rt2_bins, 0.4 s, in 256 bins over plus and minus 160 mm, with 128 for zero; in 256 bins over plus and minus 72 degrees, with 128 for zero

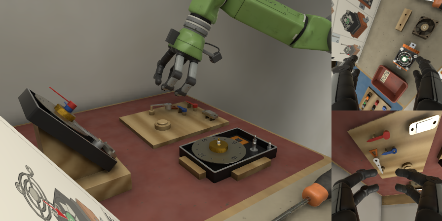R 381 -623 70, 39 -27 -88, 59 81 1, 35, tips 19 -26 131, 18 25 131, -18 25 130, -18 -25 131. L 610 -57 148, 39 -19 -90, -92 -10 -38, 126, tips 18 74 147, 18 -74 147, -18 -74 147, -18 74 147. Camera 887 -235 273, -74 -57 -37, -60 80 -3

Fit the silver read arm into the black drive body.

0 121 115 112 125 126 133 185 128 128 128 128 128 128 128 128 128 128 128 128 128 128 128 128 128 128 0 128 128 128 128 128 128 128 128 128 128 128 128
